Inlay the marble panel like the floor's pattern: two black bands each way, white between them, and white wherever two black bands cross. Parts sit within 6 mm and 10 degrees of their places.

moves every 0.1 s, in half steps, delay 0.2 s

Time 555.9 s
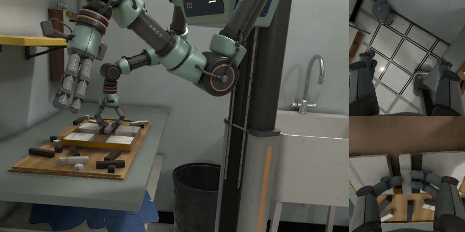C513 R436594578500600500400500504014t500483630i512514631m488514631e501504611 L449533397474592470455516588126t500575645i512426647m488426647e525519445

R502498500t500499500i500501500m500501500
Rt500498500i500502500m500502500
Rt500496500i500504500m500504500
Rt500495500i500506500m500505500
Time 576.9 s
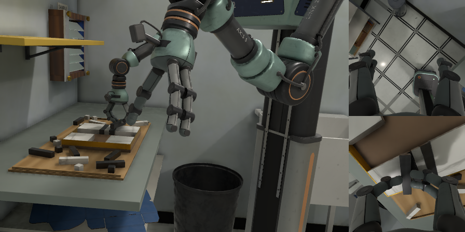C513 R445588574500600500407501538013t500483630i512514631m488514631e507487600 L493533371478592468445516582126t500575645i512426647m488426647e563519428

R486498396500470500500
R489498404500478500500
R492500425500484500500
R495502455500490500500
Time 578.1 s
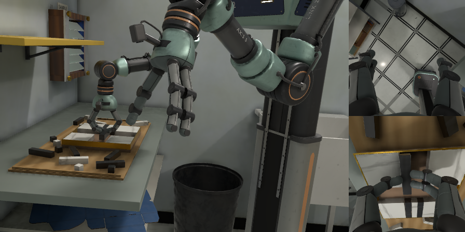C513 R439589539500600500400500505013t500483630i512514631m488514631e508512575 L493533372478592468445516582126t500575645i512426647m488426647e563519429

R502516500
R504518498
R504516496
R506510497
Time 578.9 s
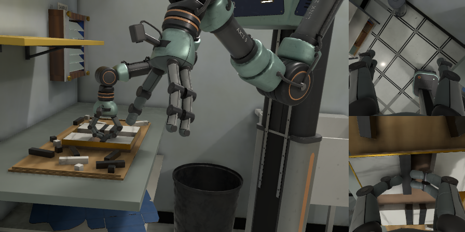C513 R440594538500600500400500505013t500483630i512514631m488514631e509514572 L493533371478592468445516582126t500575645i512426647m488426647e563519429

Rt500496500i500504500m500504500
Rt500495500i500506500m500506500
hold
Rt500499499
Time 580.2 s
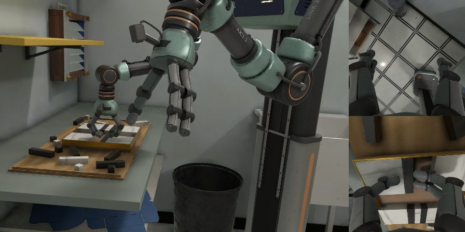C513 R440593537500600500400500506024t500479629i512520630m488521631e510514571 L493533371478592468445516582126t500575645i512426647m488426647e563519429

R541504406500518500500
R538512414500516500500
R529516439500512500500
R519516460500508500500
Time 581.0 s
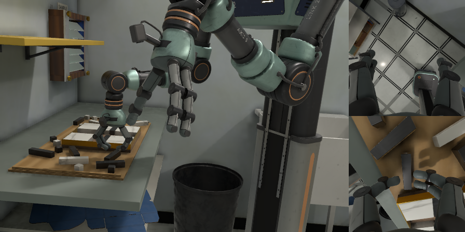C513 R453595508500600500403500525024t500479629i512520630m488521631e520524548 L493533371478592468445516582126t500575645i512426647m488426647e563519429

hold
hold
R502506500
R502516500500502500500
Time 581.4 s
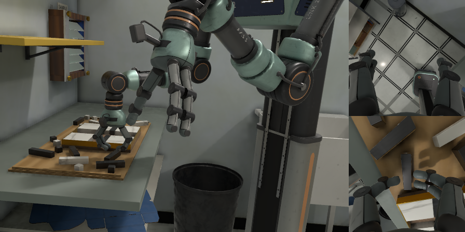C513 R453595508500600500403500525024t500479629i512520630m488521631e520524548 L493533371478592468445516582126t500575645i512426647m488426647e563519429

R502518500
R502514500
R502508500
hold
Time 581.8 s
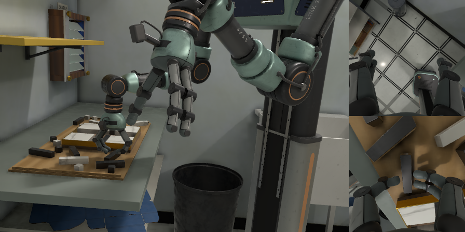C513 R453598508500600500403500526024t500479629i512520630m488521631e520524547 L493533371478592468445516582126t500575645i512426647m488426647e563519429

hold
R502498502t500504500i500496500m500495499
Rt500505500i500495500
Rm500495500
Rt500503500i500495500m500495500
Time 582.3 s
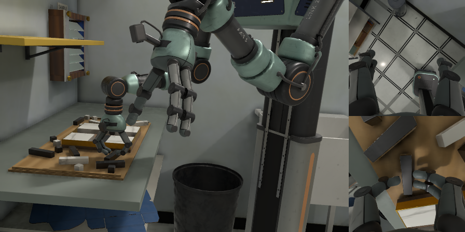C513 R453599508500600500403500526021t500480629i512518630m488519631e520524547 L493533371478592468445516582126t500575645i512426647m488426647e563519429

Rt500503500i500495500m500495500
Rt500498500i500500501m500498500
Rt500502497i500498498m500497498
Rt500506495i500495496m500495496
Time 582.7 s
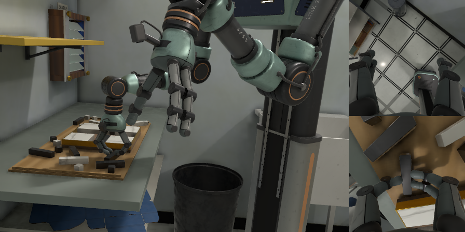C513 R453599508500600500403500526014t500483630i512514631m488514631e520524547 L493533371478592468445516582126t500575645i512426647m488426647e563519429

R502496500t500510495i500493496m500493496
R502486500
R500472500t500511494i500492496m500491496
R489458507500498500500i500491496
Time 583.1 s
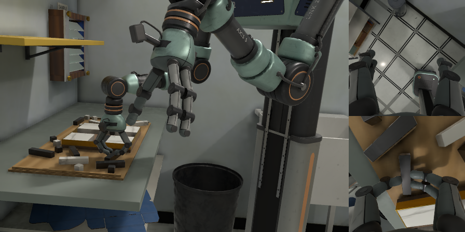C513 R453599508500600500403500526014t500483629i512514630m488514630e520524547 L493533371478592468445516582126t500575645i512426647m488426647e563519429

R472450519500496500500
R449452539500492500500
R433462555500488500500
R430478571500484500500
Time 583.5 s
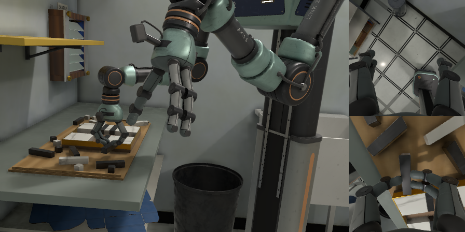C513 R450591510500600500403500524014t500483630i512514630m488514631e517523550 L493533371478592468445516582126t500575645i512426647m488426647e563519429

R439492580500482500500
R454502587500482500500
R466506587500486502500
R480508568500490502500
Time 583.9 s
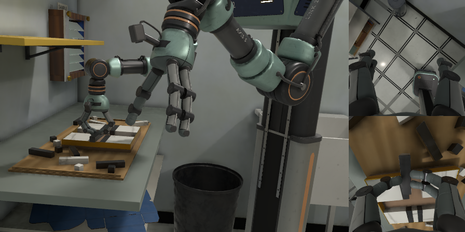C513 R433586526500600500401500512014t500483630i512514630m488514631e505517561 L493533371478592468445516582126t500575645i512426647m488426647e563519429

R491506545500494500500
R498502522
hold
hold
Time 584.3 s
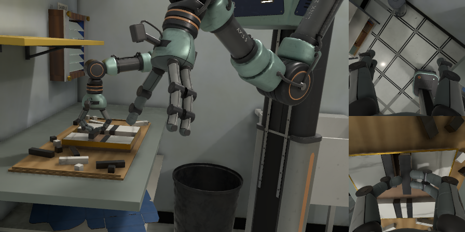C513 R429588539500600500400500505014t500483630i512514630m488514631e501512570 L493533372478592468445516582126t500575645i512426647m488426647e563519429

hold
R504502498
R504506500
R502512500
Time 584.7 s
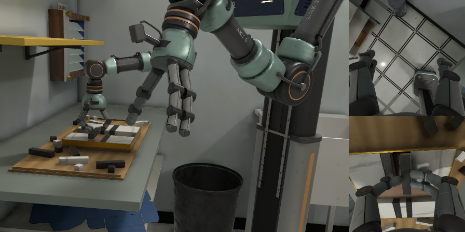C513 R429589540500600500400500505014t500483630i512514630m488514631e500511570 L493533371478592468445516582126t500575645i512426647m488426647e563519429

R502516498
R502518496
R500516496
R498508496
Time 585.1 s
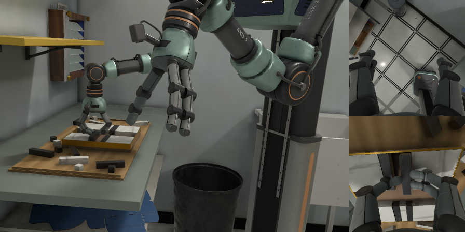C513 R429592540500600500400500505014t500483630i512514630m488514631e501512568 L493533371478592468445516582126t500575645i512426647m488426647e563519429

R498502498t500509495i500493497m500493497
Rt500503498i500498499m500498499
R502498500t500499500i500501500m500501500
Rt500498500i500502500m500502500
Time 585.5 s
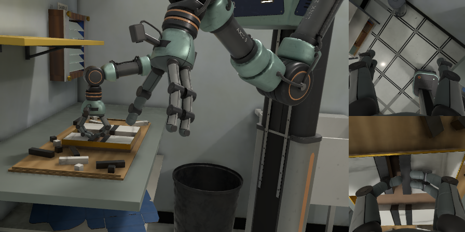C513 R428594539500600500400500505014t500483630i512514631m488514631e500513566 L493533371478592468445516582126t500575645i512426647m488426647e563519429

Rt500496500i500504500m500504500
Rt500496500i500506500m500506500
hold
Rt500499500
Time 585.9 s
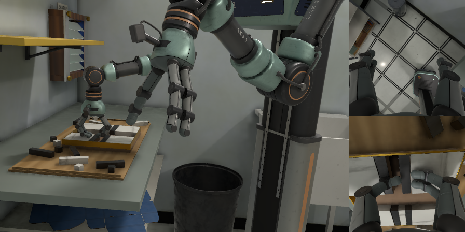C513 R428594539500600500400500505019t500480630i512516631m488516631e500513566 L493533371478592468445516582126t500575645i512426647m488426647e563519429

Ri500501500
hold
R502496498
R500492496500498500500
R499486490500494502500
R496482479500486502500
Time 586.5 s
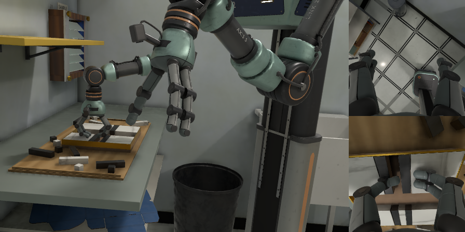C513 R428594539500600500400500505024t500478630i512520631m488520631e500513566 L493533371478592468445516582126t500575645i512426647m488426647e563519429

R492482467500480500500
R484488448500472500500
R479494435500466500500
R476496425500462500500
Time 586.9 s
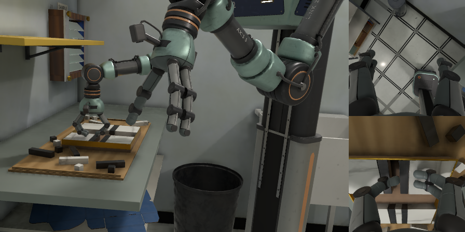C513 R427591535500600500400500496024t500478630i512520631m488520631e499514564 L493533372478592468445516582126t500575645i512426647m488426647e563519429

R476498425502462500500
R481506437502466500500
R484514450500470500500
R490516467500478500500
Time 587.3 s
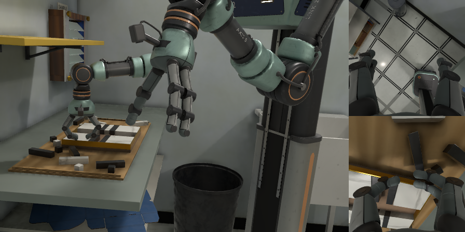C513 R422591520500600500405500469024t500478630i512520631m488520631e494515549 L493533371478592468445516582126t500575645i512426647m488426647e563519429

R496512479500488502500
R501506492500494502500
hold
hold
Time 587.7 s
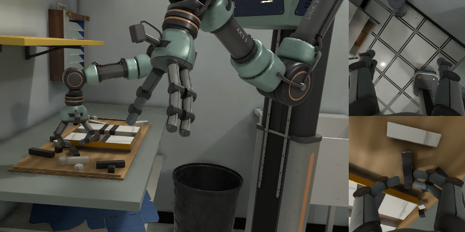C513 R419595512500600500411500453024t500478630i512520631m488520631e491515540 L493533371478592468445516582126t500575645i512426647m488426647e563519429

hold
hold
hold
R502498502
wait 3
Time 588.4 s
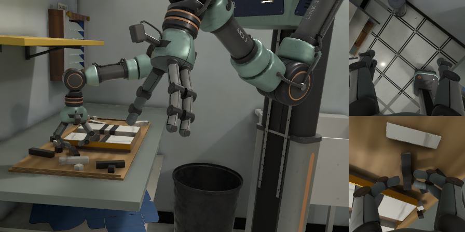C513 R419595511500600500412500452024t500478630i512520631m488520631e490515539 L493533371478592468445516582126t500575645i512426647m488426647e563519429

R502506500
R502514500
R502516500
R502514500
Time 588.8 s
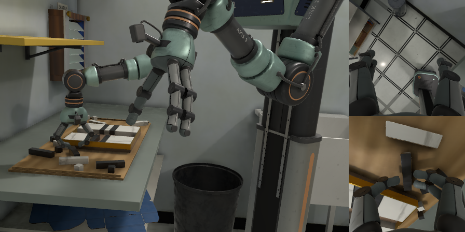C513 R419596512500600500412500453024t500478630i512520631m488520631e490514539 L493533371478592468445516582126t500575645i512426647m488426647e563519429

hold
R502500500
Rt500505500i500496500m500495500
Rt500506500i500495500
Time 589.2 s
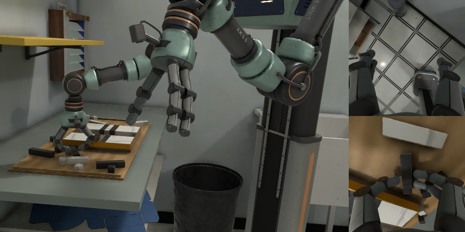C513 R418599512500600500412500453024t500478630i512520631m488520631e489514538 L493533371478592468445516582126t500575645i512426647m488426647e563519429

Ri500495500m500495500
Rt500503500i500495500m500495500
Rt500499500i500495500m500495500
Rt500501498i500497498m500497498
R504496500t500502497i500499498
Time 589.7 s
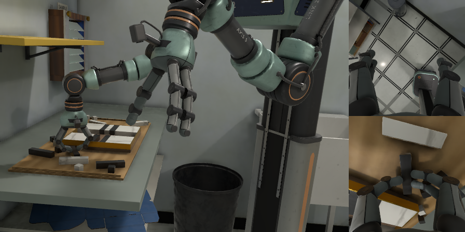C513 R418599512500600500412500452015t500483630i512515631m488515631e489514538 L493533371478592468445516582126t500575645i512426647m488426647e563519429

R504486500t500505498i500498499m500498499
R502472500t500505498m500497499
R505458507500496500500t500505498i500496499
R511448513498492500500t500505497m500495498
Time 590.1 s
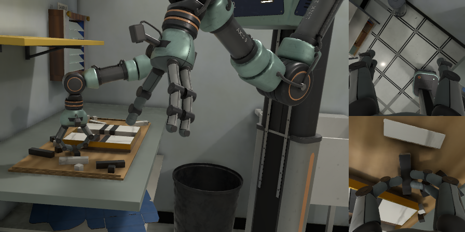C513 R418597512500600500412500452014t500483629i512514631m488514631e490514538 L493533371478592468445516582126t500575645i512426647m488426647e563519429

R518448522498482500500
R526458533500474500500t500507496i500494497m500494497
R535478544500468500500
R542492555500462500500
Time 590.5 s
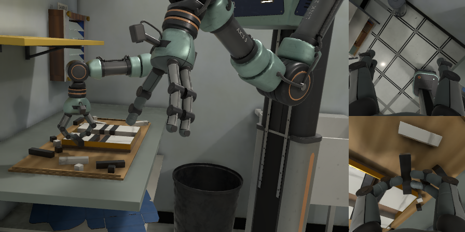C513 R421587515499600500417499444014t500483630i512514631m488514631e493515545 L493533371478592468445516582126t500575645i512426647m488426647e563519429

R551498568500462500500
R558498579500462500500t500509495i500493496m500493496
R563498586500462498500
R563498586500462500500t500510495i500492496m500492496
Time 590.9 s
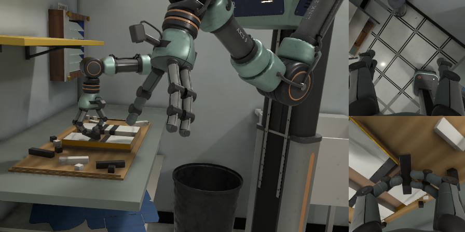C513 R431586529499600500436499423014t500483630i512514631m488514631e501515561 L493533371478592468445516582126t500575645i512426647m488426647e563519429

R563498586500462500500
R559498579500462500500
R554498571500462500500t500511493i500491495m500491495
R545498561500462500500
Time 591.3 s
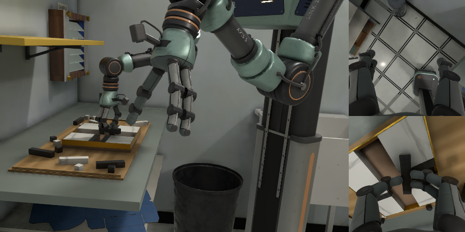C513 R444586547499600500460499408014t500483630i512514631m488514631e509506584 L493533372478592468445516582126t500575645i512426647m488426647e563519429

R537504548500466498500
R530510538500472498500
R519510524500480500500
R513508513502486500500
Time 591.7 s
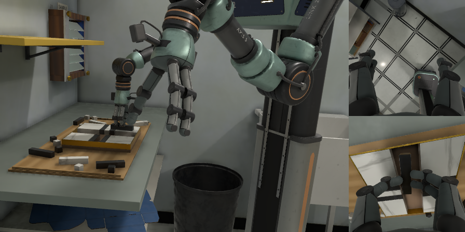C513 R453587560500600499487499401014t500483630i512514631m488514631e511492599 L493533372478592468445516582126t500575645i512426647m488426647e563519428

R507504507
hold
hold
hold
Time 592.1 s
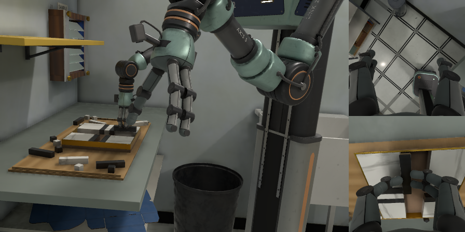C513 R455589563500600500496500400014t500483630i512514631m488514631e512490600 L493533371478592468445516582126t500575645i512426647m488426647e563519428

hold
hold
R504498498
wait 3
R502500498
R502504498
R502510500
R504516500
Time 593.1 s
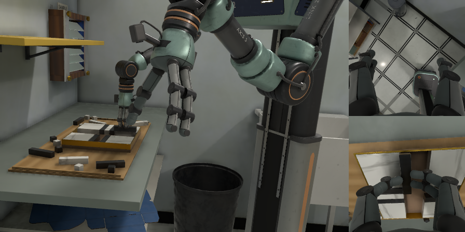C513 R455589562500600500495500400014t500483630i512514631m488514631e513491600 L493533371478592468445516582126t500575645i512426647m488426647e563519429

R504518500
R506514501
R506508503
R506504503t500509495i500493497m500493497
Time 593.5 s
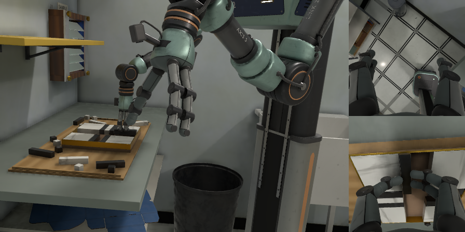C513 R455593563500600500495500400014t500483630i512514631m488514631e514495597 L493533371478592468445516582126t500575645i512426647m488426647e563519429

Rt500503498i500498499m500498499
Rt500499500i500501500m500501500
Rt500498500i500502500m500502500
Rt500496500i500504500m500504500
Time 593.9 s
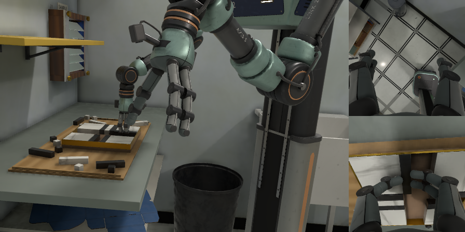C513 R455594563500600500495500400014t500483630i512514631m488514631e515496597 L493533371478592468445516582126t500575645i512426647m488426647e563519429

Rt500495500i500505500m500505500
Rt500497500
hold
hold
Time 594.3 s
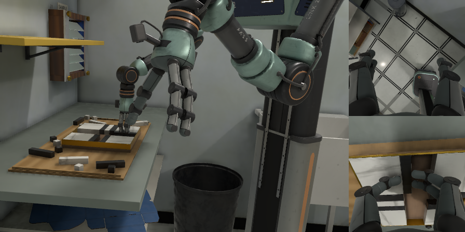C513 R456594563500600500495500400020t500480630i512518631m488518631e515496597 L493533371478592468445516582126t500575645i512426647m488426647e563519429

hold
hold
R502490504500498502500
R501484512
R499480530500494500500
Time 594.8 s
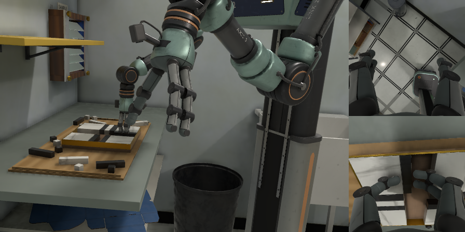C513 R455594563500600500495500400024t500479630i512520631m488520631e515496597 L493533371478592468445516582126t500575645i512426647m488426647e563519429

R494480550500488500500
R494486574500480500500
R498492592498476500500
R502496603500470500500
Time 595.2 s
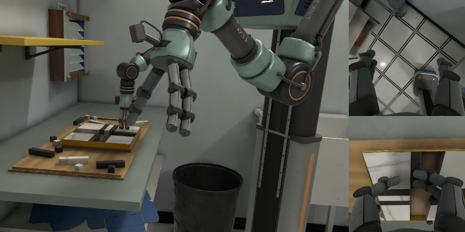C513 R454591569500600500500500400024t500479630i512520631m488520631e512487602 L493533371478592468445516582126t500575645i512426647m488426647e563519429

R506498605500466500500
R512498604500464500500
R518496607500462502500
R526498606500466500500
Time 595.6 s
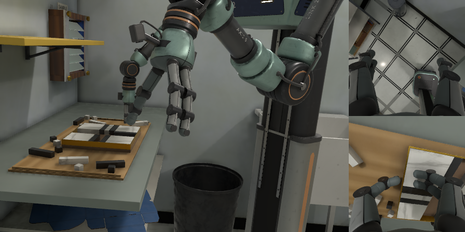C513 R454590591500600500522500402024t500479630i512520631m488520631e506474607 L493533372478592468445516582126t500575645i512426647m488426647e563519428

R531500602502470500500
R531508584502476500500
R529516568500480500500
R521520545500486500500
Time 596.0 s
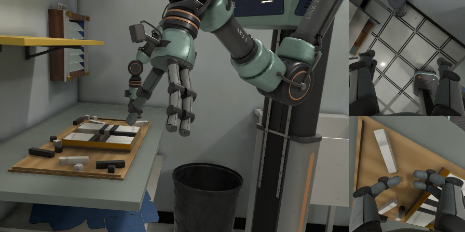C513 R458591614500600500545500411024t500479630i512520631m488520631e505467609 L493533371478592468445516582126t500575645i512426647m488426647e563519428

R515518528500492500500
R509508511
hold
hold
